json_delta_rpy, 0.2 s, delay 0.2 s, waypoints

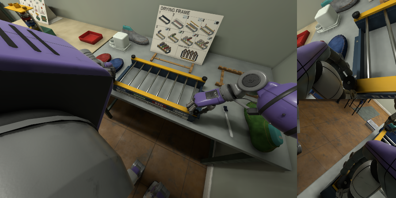R 433 16 91, 0 0 -100, -55 84 0, 27, tips 15 26 124, 24 67 125, 7 68 125, -10 40 63. L 312 475 90, -1 0 -100, -75 -66 1, 27, tips 15 -26 124, 24 -68 126, 7 -68 125, -10 -40 64. Base. Head 40 57. Camera 122 44 541, 41 35 -84, 65 -76 0

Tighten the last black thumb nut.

{"right": {"position": {"x": 0.1, "y": 0.5, "z": -0.5}, "rotation": {"roll": -0.1, "pitch": -0.1, "yaw": 29.7}, "thumb": {"thumb_x": 0.7, "thumb_y": 0.0, "thumb_z": 0.0}, "index": {"index_x": 0.0, "index_y": 0.1, "index_z": 0.0}, "middle": {"middle_x": -0.5, "middle_y": 0.5, "middle_z": 0.0}, "ring": {"ring_x": 0.0, "ring_y": -0.1, "ring_z": 1.5}}, "left": {"position": {"x": 0.1, "y": 0.2, "z": 0.0}, "rotation": {"roll": 0.4, "pitch": -0.4, "yaw": 27.3}, "thumb": {"thumb_x": -0.2, "thumb_y": 0.9, "thumb_z": 0.0}, "index": {"index_x": -0.2, "index_y": 0.6, "index_z": 0.8}, "middle": {"middle_x": 0.0, "middle_y": 0.5, "middle_z": -0.1}, "ring": {"ring_x": 0.0, "ring_y": 0.1, "ring_z": 1.3}}, "base": {"forward": 0.7, "left": 0.2, "turn_left": 0.0}, "head": {"pan": -0.3, "tilt": -0.1}}
